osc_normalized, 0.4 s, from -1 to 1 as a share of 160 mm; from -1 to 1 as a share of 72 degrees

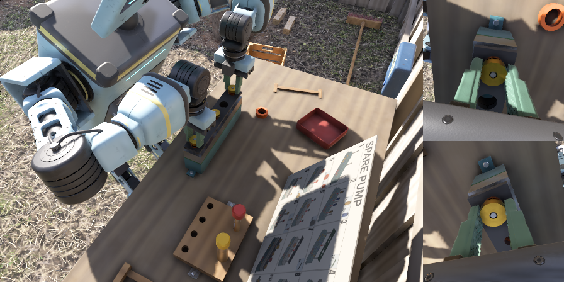R 396 -91 127, 0 0 -100, -100 10 0, 27. L 377 150 127, 0 0 -100, 100 0 0, 27. Base. Camera 735 -527 784, -35 53 -77, 84 54 -1

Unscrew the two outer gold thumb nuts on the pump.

[0.000, 0.000, 0.000, 0.000, 0.000, 0.652, 1.00, -0.004, 0.001, 0.001, 0.000, 0.000, 0.652, 1.00, 0.000, 0.000, 0.000]
